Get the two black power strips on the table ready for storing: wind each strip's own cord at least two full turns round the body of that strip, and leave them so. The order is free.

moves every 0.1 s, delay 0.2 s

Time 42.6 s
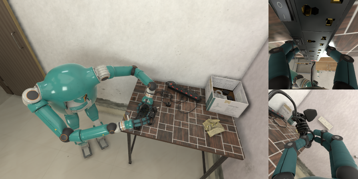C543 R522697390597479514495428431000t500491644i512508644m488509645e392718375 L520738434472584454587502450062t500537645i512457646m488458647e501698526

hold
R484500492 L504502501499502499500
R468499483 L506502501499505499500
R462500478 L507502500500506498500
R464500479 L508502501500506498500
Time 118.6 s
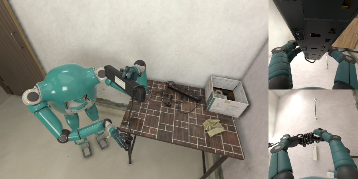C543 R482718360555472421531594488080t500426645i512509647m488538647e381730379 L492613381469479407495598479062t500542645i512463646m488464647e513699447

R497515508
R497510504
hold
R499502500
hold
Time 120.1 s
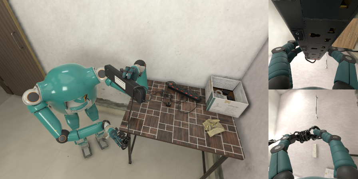C543 R478724365556470423532594487078t500426645i512508647m488534646e378733381 L492613381469479407495598480062t500542645i512463646m488464647e513699447

R471496495509493499500
R471493492511492499500
R471492491512491499500
R470491491512490498500
R470491491512490498500e461493478
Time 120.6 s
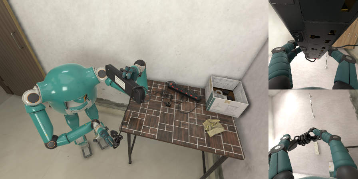C543 R464721363564480426535594505077t500426645i512508647m488533646e362736373 L492613382469479407495598480062t500542645i512463646m488464647e513699447

R472491491511491498500e464490479
R483495495506495499500
hold
hold
hold
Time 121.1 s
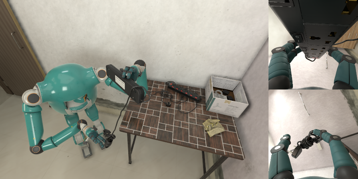C543 R452718360574490434536590526079t500426645i512508647m488535647e344733363 L492613381469479407495598480062t500542645i512463646m488464647e513699447

R506498497504496504500
R513495495507492508500
R516494495508491509500
R516494495508491509500
R516494495508491509500
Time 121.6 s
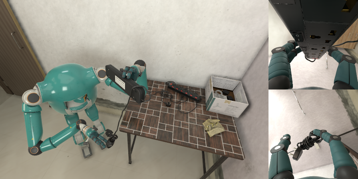C543 R456716358579499439527590534080t500426645i512508647m488537647e344731360 L492613381469479407495598479062t500542645i512463646m488464647e513699447

R516494496508491509500
R517494496508490509500
R517495496508490509500
R517495497508490509500
R517495497508491509500
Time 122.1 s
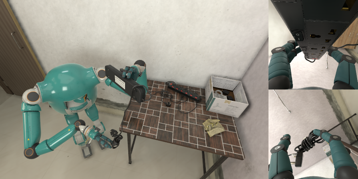C543 R465714356587522455505586551081t500426645i512508647m488540647e349719350 L492613381469478407495598479062t500542645i512463646m488463647e513699447

R512498497508491508500
R506500497508491508500
R502500499505494505500 L499499500
hold
hold
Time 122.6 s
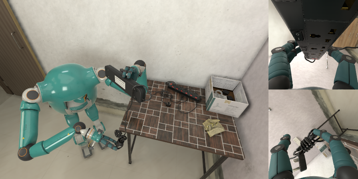C543 R471713354588540474484577562082t500426645i512508647m488541647e352704342 L492613381469478407495598479062t500542645i512463646m488463647e513699447

hold
Lt500467493i500520495m500523494
hold
R498499500
hold
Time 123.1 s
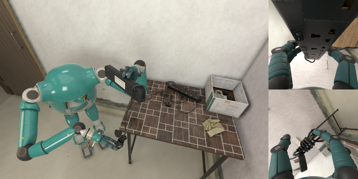C543 R472713355588541475483576562082t500426645i512508647m488541647e352703341 L492613381469478407495598479062t500542645i512463646m488463646e513699447

R498500500
hold
hold
hold
Rm500513500
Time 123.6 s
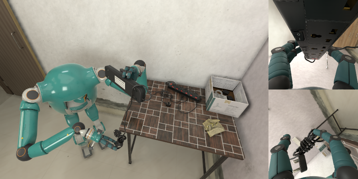C543 R471713355588541475483576562082t500426645i512508647m488541647e352703341 L492613381469478407495598479062t500542645i512463646m488464646e513699447

hold
Rm500512501
Rm500508501
Rm500507501
Rm500507500
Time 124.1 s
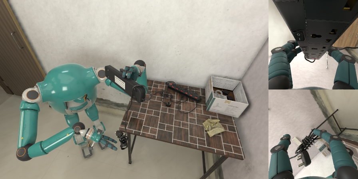C543 R471713355588541475483576562088t500426645i512508647m488554647e352703341 L492613381469478407495598479062t500542645i512463646m488464646e513699447

Rm500508500
Rm500508500
Rm500507500
Rm500507499
Rm500505499
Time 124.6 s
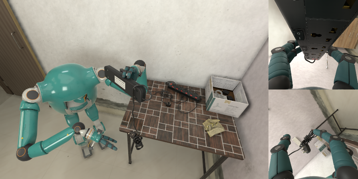C543 R471713355588541475483576562094t500426645i512508647m488566648e352703341 L492613381469478407495598479062t500542645i512463646m488464646e513699447

hold
hold
Rt500501500
hold
hold
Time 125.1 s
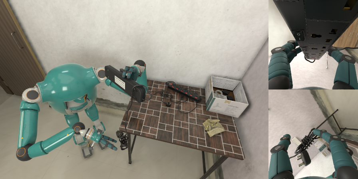C543 R471713355588541475483576562097t500426645i512508647m488572647e352703341 L492613381469478407495598479062t500542645i512463646m488464646e513699447

hold
hold
hold
hold
hold
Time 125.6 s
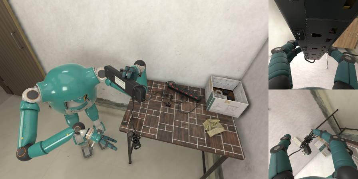C543 R471713355588541475483576562096t500427645i512508647m488572647e352703341 L492613381469478407495598479062t500542645i512463646m488464646e513699447

hold
hold
hold
hold
hold
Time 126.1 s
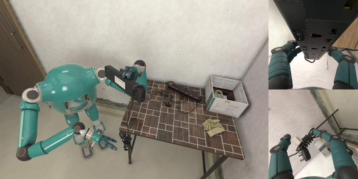C543 R471713355588541475483576562096t500427645i512508647m488572647e352703341 L492613381469478407495598479062t500542645i512463646m488464646e513699447

hold
hold
hold
hold
hold
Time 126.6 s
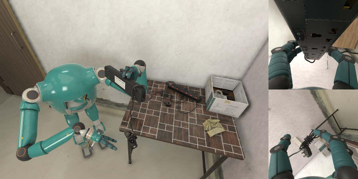C543 R471713355588541475483576562096t500427645i512508647m488572647e352703341 L492613381469478407495598479062t500542645i512463646m488464646e513699447

hold
hold
hold
hold
hold
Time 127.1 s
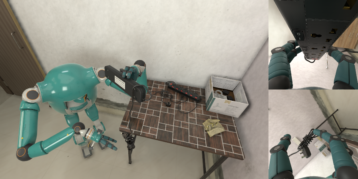C543 R471713355588541475483576562096t500427645i512508647m488572647e352703341 L492613381469478407495598479062t500542645i512463646m488464646e513699447

hold
hold
hold
hold
hold
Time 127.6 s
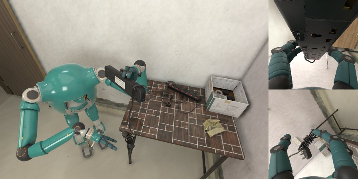C543 R471713355588541475483576562096t500427645i512508647m488572647e352703341 L492613381469478407495598479062t500542645i512463646m488464646e513699447

hold
Li500519496m500522496
hold
hold
hold
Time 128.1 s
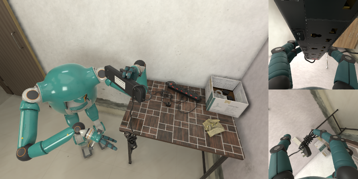C543 R471713355588541475483576562096t500427645i512508647m488572647e352703341 L492613381469478407495598479062t500542645i512463646m488464646e513699447

hold
hold
hold
hold
hold
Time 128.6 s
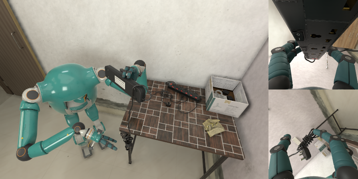C543 R471713355588541475483576562096t500427645i512508647m488572647e352703341 L492613381469478407495598479062t500542645i512463646m488463646e513699447

hold
hold
hold
hold
hold
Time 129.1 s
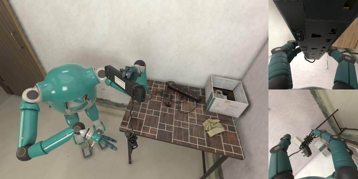C543 R471713355588541475483576562096t500427645i512508647m488572647e352703341 L492613381469478407495598479062t500542645i512463646m488463646e513699447

hold
hold
hold
hold
hold
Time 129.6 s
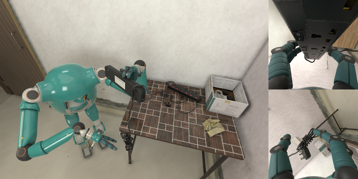C543 R471713355588541475483576562096t500427645i512508647m488572647e352703341 L492613381469478407495598479062t500542645i512463646m488463646e513699447

hold
hold
hold
hold
R488499492t500507500i500514501m500498499 L503499500498501503500
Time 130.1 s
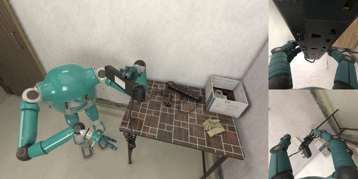C543 R471713355588541475483576562096t500427645i512508647m488572647e352703341 L492613381469478407495598479062t500542645i512463646m488463646e513699447

R476499484t500521500i500533500m500489500 L507499500496502506500
R472499481t500521500 L511500501493502508500e487519490
R473499481t500518500m500489500 L514499501490502511500e483523488
R472500481t500514500m500490500 L517500501489503513500e482524488
R472500481t500510500m500489500 L518500502489503513500e481523488
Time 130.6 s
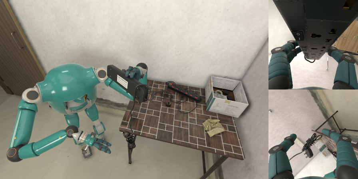C543 R461713348588541475483576562085t500446646i512536648m488562647e342701339 L496613382470468410485595472062t500542645i512463646m488463646e510704444

R474499482501501500500t500502500m500489500 L518500502489502513500
R476499483502502500500t500499500m500489500 L518500503488502514500
R479501486503503500500t500499500m500490500 L518501502488503514500
R481501487504505499500t500501500m500496500 L519500502489503514500
R484502489505506499500t500502500m500496500 L518500502489502514500
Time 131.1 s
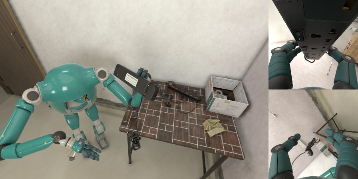C543 R448713339587541474484575564072t500455646i512541647m488548647e324695338 L506613383476446419463582456062t500542645i512463646m488463646e499716438

R487502491506508499500i500498500m500499500 L518500503488502514500
R489503492508509499500t500507499i500494499m500494499 L518501503488503514500
R491503492509510499500t500502500i500498500m500498500 L518501503488502514500e476507481
R491502493508510499500i500502500m500499500 L517501503488502514500e475505481
R491502494508510499500t500498500m500502500 L516501503489502514500e477503483
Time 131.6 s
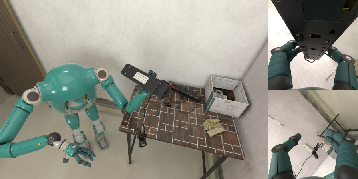C543 R439714333584543467495567575063t500459646i512538646m488540647e316695340 L518614385492424436439555442062t500542645i512463646m488463646e487722431

R491502493508510499500m500501500 L516502504489502514500e477502484
R490503493508510499500 L516503504488502514500
R490503493508510498500 L515503505488502514500
R491503493508510498500 L514504505488502514500
R491503493508509499500 L513504506488502514500
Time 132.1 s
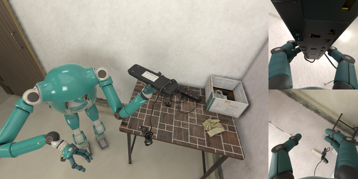C543 R433716329578547458512554583066t500458646i512541647m488541647e315698342 L528616387512412454427523436062t500541645i512462646m488463647e475724422

R491502493508509499500 L513504506488503514500
R491502493508510499500 L512505506489503514500
R492502494508510499500 L511505506489503514500
R494502497505506499500 L510505506489503513500
L509504505490503511500t500467492m500524494
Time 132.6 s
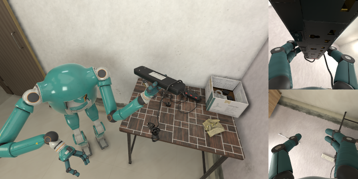C543 R428717325571552452529540587066t500458646i512541647m488541647e314700343 L536619391535411471422489438062t500541645i512462646m488462647e463722415

L507503504492502509500
L505502503494502507500
L502501502497501504500e492496495
hold
R500500500 L500498500
